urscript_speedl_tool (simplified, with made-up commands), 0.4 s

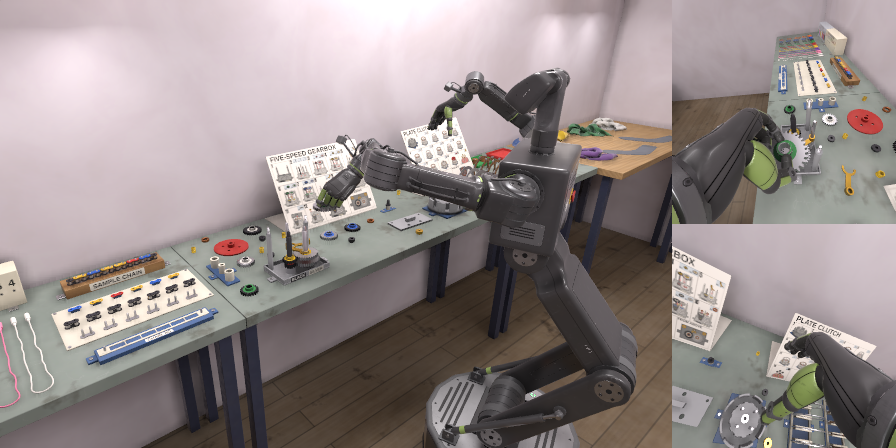R 406 446 1839, -16 98 -8, -47 0 88, 96, tips 15 -12 123, 21 106 124, 4 106 125, -13 107 122, -28 104 102. L -40 564 1361, -40 87 28, 56 0 83, 10, tips 18 -29 107, 18 -64 108, 6 -45 63, -11 -43 56, -22 -42 51. Base. Camera 769, 0 42 91, 100 1 0

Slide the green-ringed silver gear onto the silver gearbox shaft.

right: speedl(in_tool([0.000, 0.000, 0.000, 0.00, 0.00, 0.00]), a=5)
right: rq_move(0)
right: set_thumb([0.000, 0.000, 0.000])
right: set_index([0.000, 0.000, 0.000])
right: set_middle([0.000, 0.000, 0.000])
right: set_ring([0.000, 0.000, 0.000])
right: set_little([0.000, 0.000, 0.000])
left: speedl(in_tool([0.044, -0.084, 0.023, 0.04, 0.02, -0.07]), a=5)
left: rq_move(255)
left: set_thumb([0.000, 0.000, 0.000])
left: set_index([0.000, 0.000, 0.000])
left: set_middle([0.000, 0.000, 0.000])
left: set_ring([0.000, 0.000, 0.000])
left: set_little([0.000, 0.000, 0.000])
set_base([0.000, 0.000, 0.000])
